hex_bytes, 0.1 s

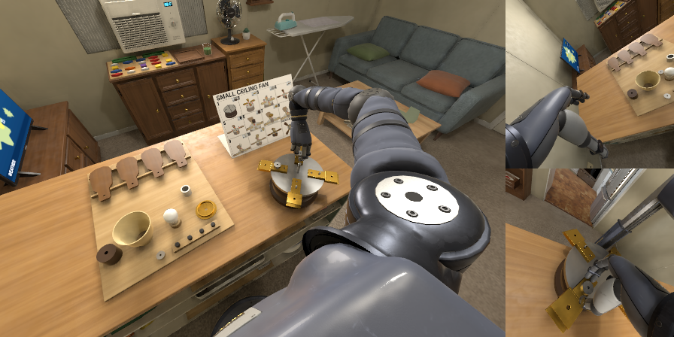R 196 574 558, -1 100 1, 15 1 -99, 36, tips 15 21 124, 23 72 125, 6 72 125, -10 40 66, -21 39 60. L -466 282 -36, 0 100 0, 64 0 -77, 96, tips 15 12 123, 21 -106 124, 4 -106 125, -13 -107 122, -28 -104 102. Base. Head -40 50. Camera 714, 0 77 64, 100 0 0

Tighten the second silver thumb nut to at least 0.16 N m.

8057FA8007F47FA54E9F6800800800800800800800800800800800800800800800800800800800800800000800800800800800800800800800800800800800800800800800800800800
